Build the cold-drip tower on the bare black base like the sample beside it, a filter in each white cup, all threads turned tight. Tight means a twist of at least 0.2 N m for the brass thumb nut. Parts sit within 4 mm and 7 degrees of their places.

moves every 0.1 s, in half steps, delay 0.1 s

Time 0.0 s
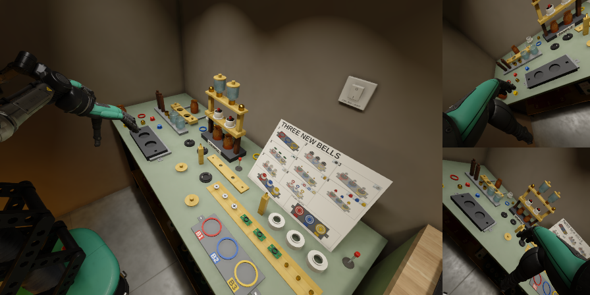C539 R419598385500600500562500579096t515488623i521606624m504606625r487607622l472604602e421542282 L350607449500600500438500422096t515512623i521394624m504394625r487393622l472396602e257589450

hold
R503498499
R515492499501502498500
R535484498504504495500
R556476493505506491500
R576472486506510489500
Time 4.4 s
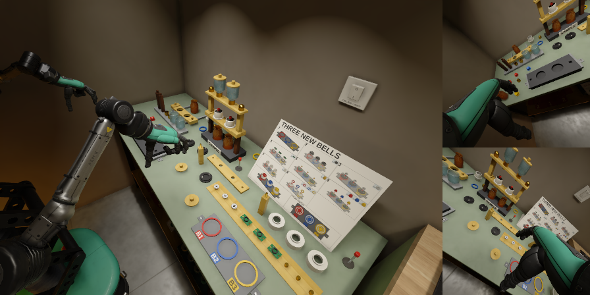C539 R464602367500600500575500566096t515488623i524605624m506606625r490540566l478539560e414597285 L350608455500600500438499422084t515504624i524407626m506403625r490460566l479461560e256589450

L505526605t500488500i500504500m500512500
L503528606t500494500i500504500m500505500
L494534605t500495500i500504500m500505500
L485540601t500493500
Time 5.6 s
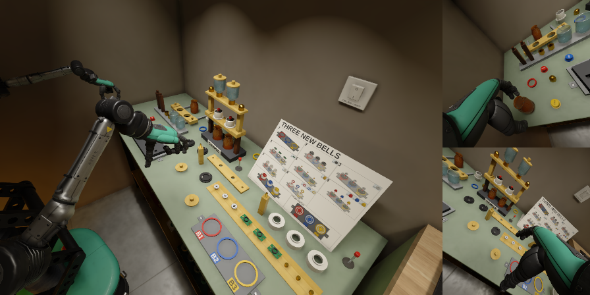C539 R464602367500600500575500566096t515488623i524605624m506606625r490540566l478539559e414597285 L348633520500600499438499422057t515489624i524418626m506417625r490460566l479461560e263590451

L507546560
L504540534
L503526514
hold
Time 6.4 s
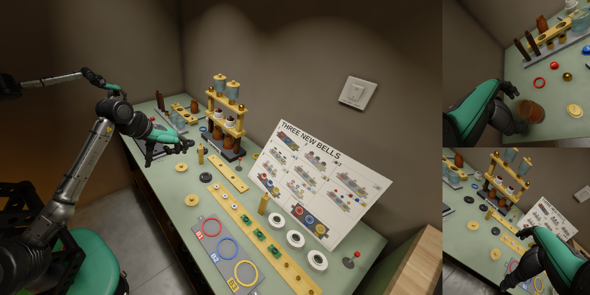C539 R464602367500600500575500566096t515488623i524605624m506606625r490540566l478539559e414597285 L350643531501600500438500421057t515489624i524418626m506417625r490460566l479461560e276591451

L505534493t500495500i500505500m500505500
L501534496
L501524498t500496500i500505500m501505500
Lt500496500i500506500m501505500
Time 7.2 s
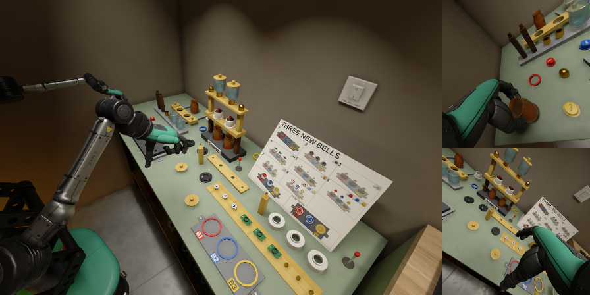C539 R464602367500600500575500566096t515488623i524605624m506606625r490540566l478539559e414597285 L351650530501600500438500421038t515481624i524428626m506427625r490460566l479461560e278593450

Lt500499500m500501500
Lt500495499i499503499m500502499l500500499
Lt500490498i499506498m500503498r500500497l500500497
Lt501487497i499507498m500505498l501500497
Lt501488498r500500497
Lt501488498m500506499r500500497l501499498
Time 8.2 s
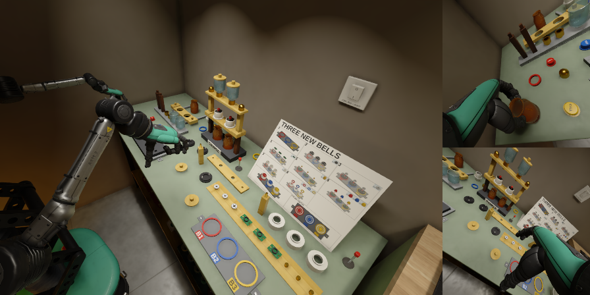C539 R464602367500600500575500566096t515488623i524605624m506606625r490540566l478539559e414597285 L351649530500600500438500421035t515480624i524430625m507429626r490460561l479461555e277592450

L535450453r500499497l500499498
L548456437
L558464426
L564472422r500499499l500499499
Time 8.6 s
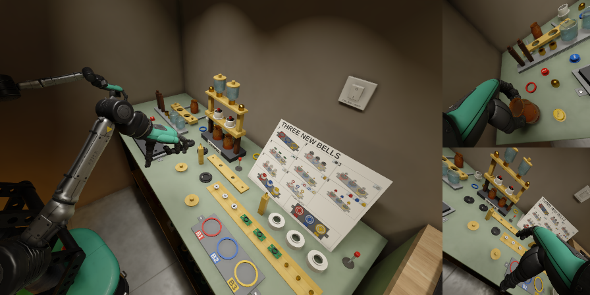C539 R464602367500600500575500566096t515488623i524605624m506606625r490540566l478539559e414597284 L358639521501600500438500421035t515479624i524430625m507429626r490459558l479460553e274592451

L570478424
L575484428
L578488429r499499499l500499499e547500494
L579496432e554500493
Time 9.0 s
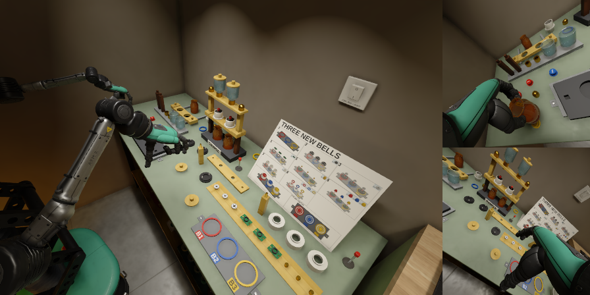C539 R464602367500600500575500566096t515488623i524605624m506606625r490540566l478539559e414597284 L372635505500600500438500421035t515479624i524430625m507429626r490458557l478459552e279593449

L581500434e561502487
L579506434e563504481
L576506430e560504478
L567512431e552506477
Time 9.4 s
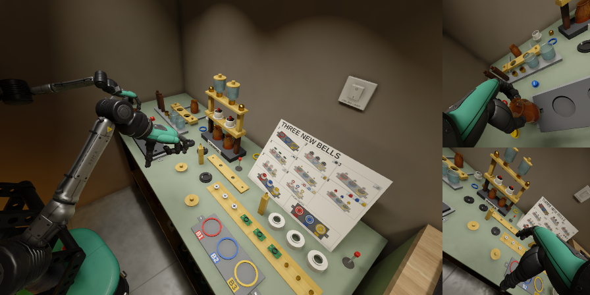C539 R464602367500600500575500566096t515488623i524605624m506606625r490540566l478539559e414597285 L389635491500600500438500421035t515479624i524430625m507429626r490458556l478458551e292594447

L555518435
L536522451
L520524471
L507514488
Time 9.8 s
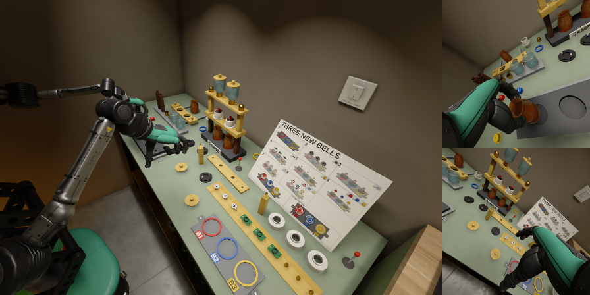C539 R464602367500600500575500566096t515488623i524605624m506606625r490540566l478539559e414597284 L401638477500600500438500421035t515479624i524430625m507429626r490458556l478458551e301595442

L501504496
hold
hold
Lm499507497r500499500
L499502497
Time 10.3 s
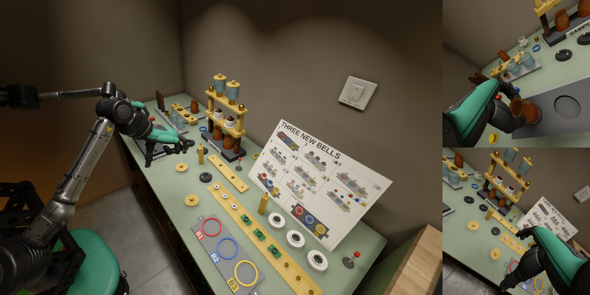C539 R464602367500600500575500566096t515488623i524605624m506606625r490540566l478539559e414597285 L402640476500600500438500421035t515479624i524430625m507429626r490458556l478458551e302596441

L498504495501500498500
hold
hold
L500504500
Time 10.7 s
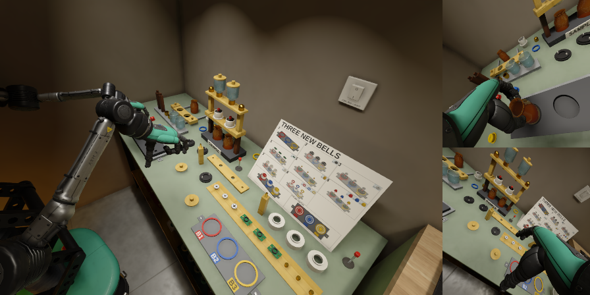C539 R464602367500600500575500566096t515488623i524605624m506606625r490540566l478539559e414597285 L401641475501600500438501421034t515480624i524431625m506429625r490457556l478458551e301597441

L500508500
L498510499
L500508500
L500508500
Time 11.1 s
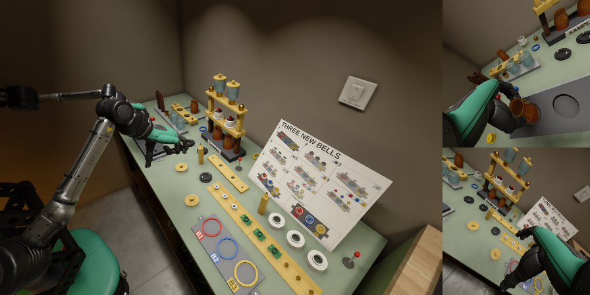C539 R464602367500600500575500566096t515488623i524605624m506606625r490540566l478539559e414597285 L401643475501600500438501421034t515480624i524431625m506429625r490457556l478458551e301598441

L501508498
L499508497
L498508499
L500510500
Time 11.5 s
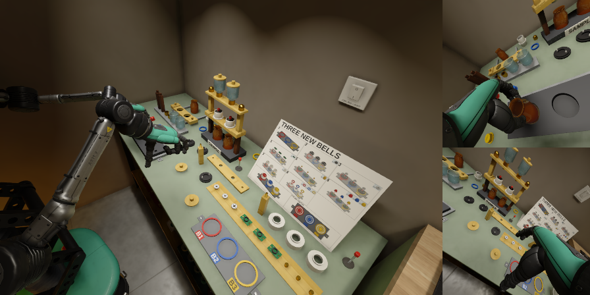C539 R464602367500600500575500566096t515488623i524605624m506606625r490540566l478539559e414597285 L401645475501600500438501421034t515480624i524431625m506429625r490457556l478458551e301598440

L500510500
hold
hold
hold
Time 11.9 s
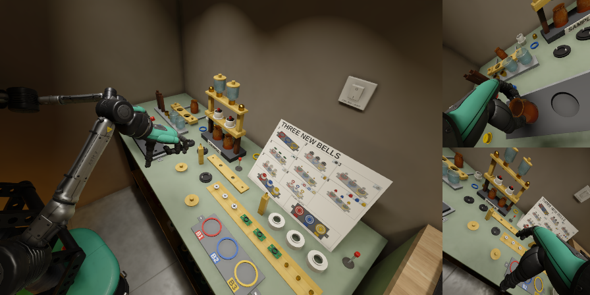C539 R464602367500600500575500566096t515488623i524605624m506606625r490540566l478539559e414597285 L402647475501600500438501421034t515480624i524431625m506429625r490457556l478458551e301599440

L498500499t500494499i500503500m500503499
Lt499500500i500501500m500501500
Lt500501500i500499500m500499500
L500498500t500502500i500498500m500498500
L500484500t500502500i500497500m500497500
L499464502t500499500i499500500m500499500
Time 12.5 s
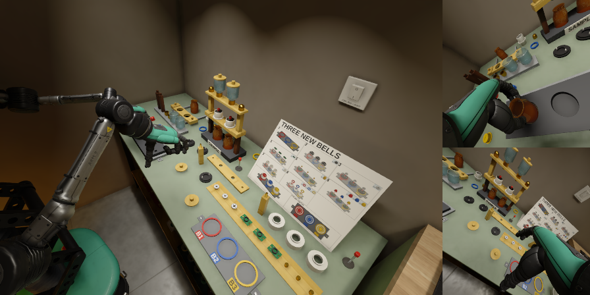C539 R464602367500600500575500566096t515488623i524605624m506606625r490540566l478539559e414597285 L401647475501600500438501421038t515481624i524429625m506428625r490457556l478458551e301599440

L497436503t500504500i500494500m500495500r500501502l500501501
L492412505t500508500i500490500m500491500r500500504l501502505
L479404516t500507500r500501504l500501503e485466528
L464410527i500494500m501494500r500503504l501502505
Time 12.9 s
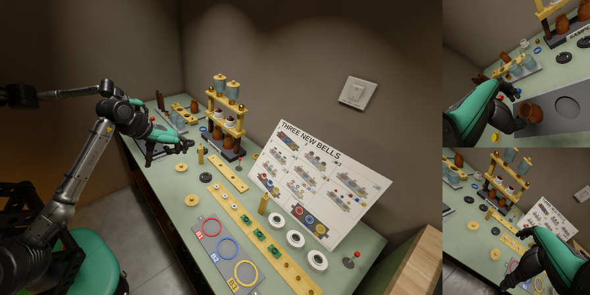C539 R464602367500600500575500566096t515488623i524605624m506606625r490540566l478539559e414597285 L401634476501600500438501421047t515485624i524423625m506423625r490458558l478459552e300596442

L447424538r500502504l500500503
L434436543r500502504
L429434546r500500502l500500502
L432424543r500500502
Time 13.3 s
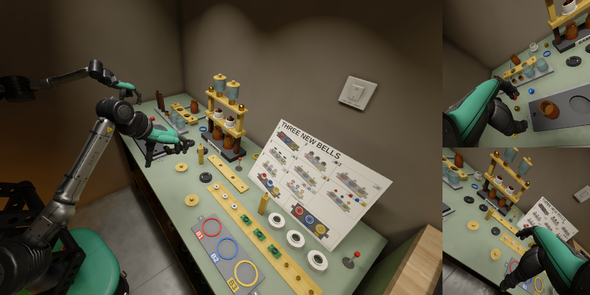C539 R464602367500600500575500566096t515488623i524605624m506606625r490540566l478539559e414597285 L390618483501600501438501421057t515489624i524418625m506417625r490460563l478460557e292590448

L439414537499500502500r500500502
L446408531l501500501
L449404528e476456519
L446406529
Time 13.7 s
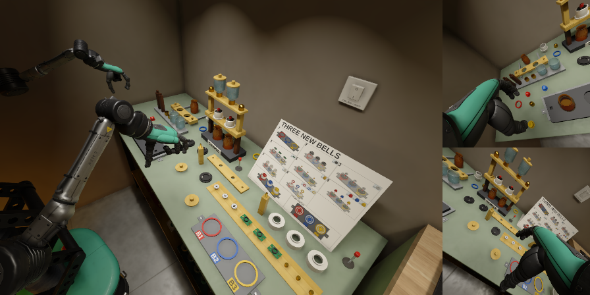C539 R464602367500600500575500566096t515488623i524605624m506606625r490540566l478539559e414597285 L377600491501600500438501421057t515489624i524418625m507417625r490460566l478460559e284584453

L443416532l500501501
L440428533
L440430535
L445430533
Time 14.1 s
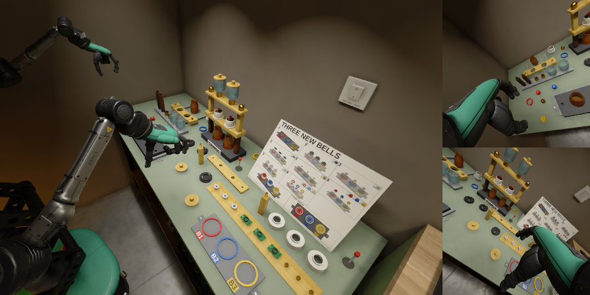C539 R464602367500600500575500566096t515488623i524605624m506606625r490540566l478539559e414597285 L365582497500600500438501421057t515489624i524418625m507417625r490460566l479461560e278576456

L458440525
L475456514
L488476508499500502500
hold
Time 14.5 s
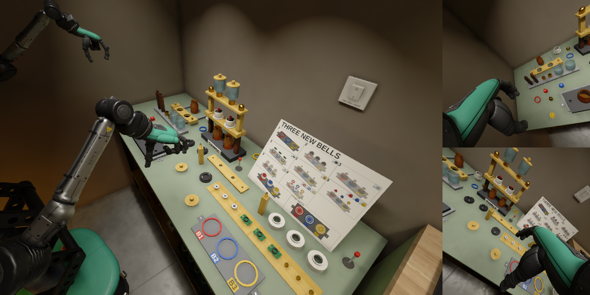C539 R464602367500600500575500566096t515488623i524605624m506606625r490540566l478539559e414597285 L356570503500600500438500421057t515489624i524418625m507417625r490460566l478461560e276570457

hold
hold
hold
B503500498
B508499494
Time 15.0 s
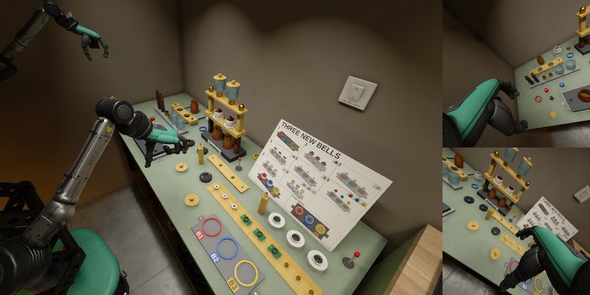C539 R464602367500600500575500566096t515488623i524605624m506606625r490540566l478539559e414597285 L355569503500600500438500422057t515489624i524418625m507417625r490460566l478461560e276570457

B515498490
B521497487
B526497484
B530496480
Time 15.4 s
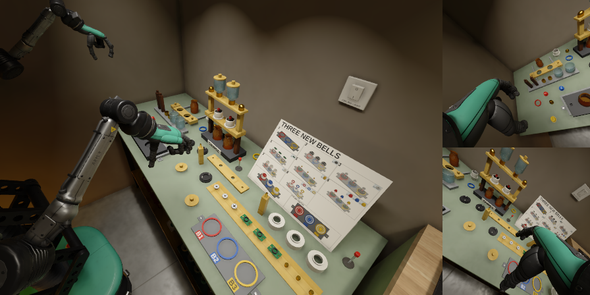C539 R468602367500600500577500564096t515488623i524605624m506606625r490540566l478539559e416597286 L363569505500600500436500423057t515489624i524418625m507417625r490460566l478461560e283570462

L500500500 B534496477
B537495475
B539495474
B540494474
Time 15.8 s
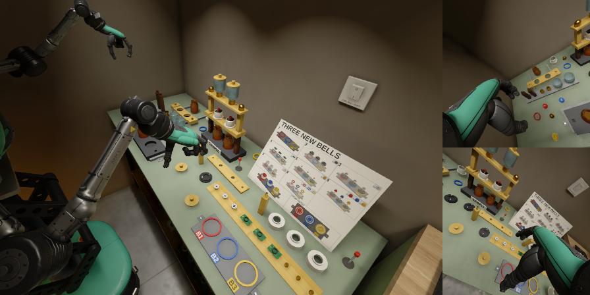C539 R480602367500600500581500559096t515488623i524605624m506606625r490540566l478539559e423597289 L384569512500600500431500428057t515489624i524418625m507417625r490460566l478461560e301570473

B541494473
B540494473
B538495475
B535496477
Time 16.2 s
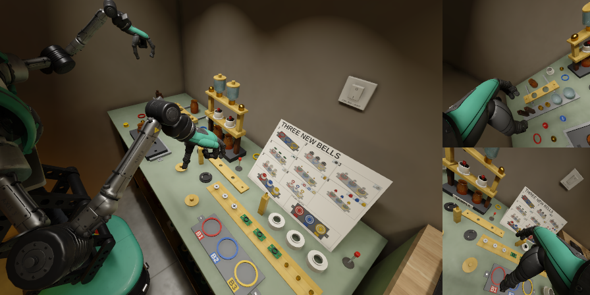C539 R494602365500600500585500553096t515488623i524605624m506606625r490540566l478539559e431597292 L411569517500600500426500433057t515489624i524418625m507417625r490460566l478461560e325570485

B532496479
B528496481
B524497484
B518498488
